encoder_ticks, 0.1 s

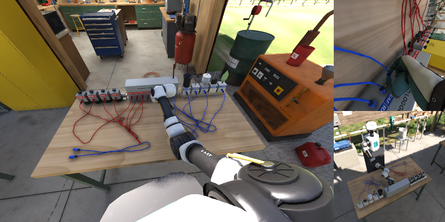R joints 38 -1 70 13 -64 -100, 686 -219 56, 66 -41 -63, 24 91 -34, 3, tips 18 34 106, 19 58 109, 6 46 62, -10 43 56, -22 42 51. Torso joints 395. Base. Head -22 48. Camera 72 -32 635, 61 -25 -75, -37 -93 0
2478,2033,2842,2192,1325,907,3,18,34,106,19,58,109,6,46,62,-10,43,56,-22,42,51,395,0,0,2048,1798,2594

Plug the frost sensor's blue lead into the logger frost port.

2486,2032,2830,2189,1321,908,0,19,42,102,20,49,104,6,46,62,-11,43,55,-21,42,51,395,0,0,2048,1799,2594
